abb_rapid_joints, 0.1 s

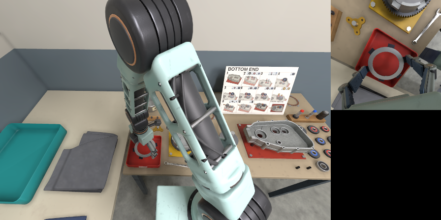R joints -43 36 -2 127 5 17 80, 314 247 63, 0 0 -100, -70 -71 0, 126. Torso joints 402. Base. Camera -4 137 753, 63 1 -77, 2 -100 0
MoveAbsJ [-43.0,36.2,-2.4,126.7,5.5,17.2,80.4], vmax, fine, tool0;
g_MoveTo 125.8;
Set_torso [402.1];
Set_base [0.0,0.0,0.0];

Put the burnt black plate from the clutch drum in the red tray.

MoveAbsJ [-42.9,36.9,-2.3,126.5,5.5,16.7,80.4], vmax, fine, tool0;
g_MoveTo 118.2;
Set_base [-0.1,0.1,0.0];
